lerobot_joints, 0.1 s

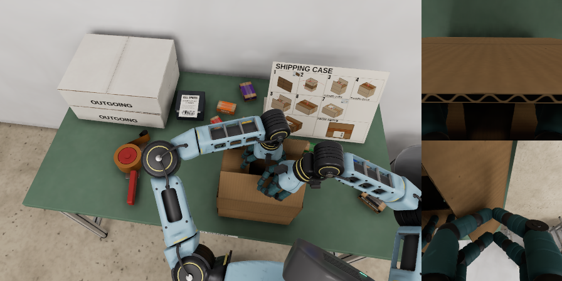R joints 90 17 -64 107 -76 83 87, 337 100 260, -11 53 -84, -99 -11 6, 0, tips 18 -6 130, 19 7 130, -19 9 131, -19 -5 130. L joints 117 37 -100 102 -67 92 -19, 441 116 203, 0 0 -100, 12 -99 0, 112, tips 18 67 131, 19 -66 131, -19 -66 131, -19 66 130. Torso joints 572. Base. Camera 0 157 1062, 48 15 -86, 25 -97 -2
{"right_j1.pos": 90.1, "right_j2.pos": 16.9, "right_j3.pos": -63.5, "right_j4.pos": 106.7, "right_j5.pos": -76.2, "right_j6.pos": 82.9, "right_j7.pos": 87.1, "right_grip.pos": 0, "right_thumb_x.pos": 18.3, "right_thumb_y.pos": -5.7, "right_thumb_z.pos": 129.7, "right_index_x.pos": 18.6, "right_index_y.pos": 7.2, "right_index_z.pos": 130.5, "right_middle_x.pos": -18.6, "right_middle_y.pos": 8.6, "right_middle_z.pos": 130.6, "right_ring_x.pos": -18.6, "right_ring_y.pos": -4.9, "right_ring_z.pos": 130.1, "left_j1.pos": 117.4, "left_j2.pos": 36.6, "left_j3.pos": -100.2, "left_j4.pos": 102.2, "left_j5.pos": -67.5, "left_j6.pos": 91.7, "left_j7.pos": -19.4, "left_grip.pos": 100, "left_thumb_x.pos": 17.9, "left_thumb_y.pos": 66.9, "left_thumb_z.pos": 130.9, "left_index_x.pos": 18.6, "left_index_y.pos": -66.2, "left_index_z.pos": 131.0, "left_middle_x.pos": -18.6, "left_middle_y.pos": -66.0, "left_middle_z.pos": 130.8, "left_ring_x.pos": -18.6, "left_ring_y.pos": 66.1, "left_ring_z.pos": 130.3, "t1.pos": 571.6, "forward.pos": 0.0, "left.pos": 0.0, "turn_left.pos": 0.0}

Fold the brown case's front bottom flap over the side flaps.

{"right_j1.pos": 85.1, "right_j2.pos": 22.1, "right_j3.pos": -64.8, "right_j4.pos": 113.9, "right_j5.pos": -83.8, "right_j6.pos": 75.4, "right_j7.pos": 84.6, "right_grip.pos": 0, "right_thumb_x.pos": 18.5, "right_thumb_y.pos": -4.9, "right_thumb_z.pos": 129.7, "right_index_x.pos": 18.6, "right_index_y.pos": 3.3, "right_index_z.pos": 128.8, "right_middle_x.pos": -18.6, "right_middle_y.pos": 5.9, "right_middle_z.pos": 129.8, "right_ring_x.pos": -18.6, "right_ring_y.pos": -2.8, "right_ring_z.pos": 129.0, "left_j1.pos": 117.3, "left_j2.pos": 36.6, "left_j3.pos": -100.3, "left_j4.pos": 102.0, "left_j5.pos": -67.5, "left_j6.pos": 91.8, "left_j7.pos": -19.5, "left_grip.pos": 100, "left_thumb_x.pos": 18.0, "left_thumb_y.pos": 65.9, "left_thumb_z.pos": 131.9, "left_index_x.pos": 18.6, "left_index_y.pos": -65.9, "left_index_z.pos": 131.1, "left_middle_x.pos": -18.6, "left_middle_y.pos": -66.5, "left_middle_z.pos": 131.4, "left_ring_x.pos": -18.6, "left_ring_y.pos": 65.5, "left_ring_z.pos": 130.2, "t1.pos": 571.3, "forward.pos": 0.1, "left.pos": 0.0, "turn_left.pos": 0.0}
